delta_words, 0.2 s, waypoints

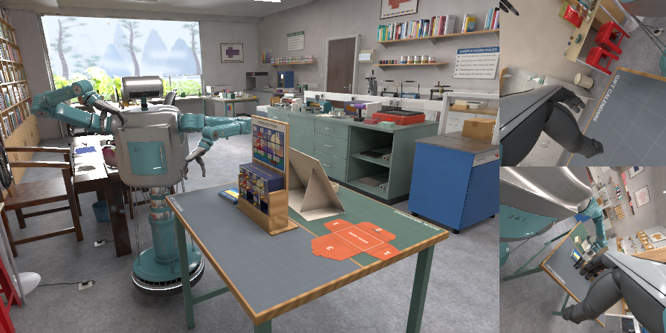R -641 255 1432, 12 94 -32, 93 0 36, 68, tips 15 5 125, 21 88 125, 4 88 126. L -281 495 1434, 12 94 -33, 94 0 35, 72, tips 15 -4 125, 21 -90 126, 4 -91 125. Base. Camera 628, -1 30 95, 100 3 0

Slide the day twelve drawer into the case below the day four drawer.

R right 0 tipaway 0 open 1t500500500i500500500m500500500 L left 1 down 1 away 1 tipaway 0 open 1t500501500i500500500m500499500 B478539507
